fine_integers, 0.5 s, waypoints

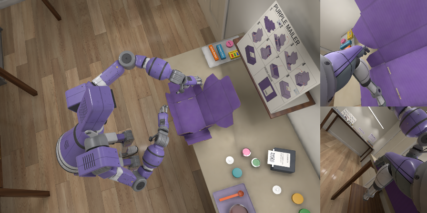R 461 51 12, 29 44 -85, 16 85 50, 96, tips 15 -12 123, 21 105 124, 4 106 125, -12 107 121. L 659 145 79, -20 -3 -98, -97 -14 21, 96, tips 15 36 106, 21 -130 107, 4 -130 108, -13 -130 104. Base. Camera 520 -507 1599, -4 37 -93, 95 -28 -15
46104,5135,1177,3370,27848,7189,9600,1510,-1222,12301,2080,10531,12376,410,10621,12539,-1235,10696,12140,65909,14524,7896,22535,-19451,-2037,9600,1479,3614,10599,2148,-12954,10668,356,-13027,10843,-1268,-13040,10443,0,0,0

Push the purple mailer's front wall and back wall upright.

46143,5124,1215,3368,27839,7199,9600,1492,-1200,12307,2076,10525,12378,398,10711,12487,-1227,10666,12212,67514,14547,5097,22558,-19474,-1996,9600,1466,3617,10668,2141,-12958,10662,363,-13044,10835,-1260,-13043,10436,-3,1,1
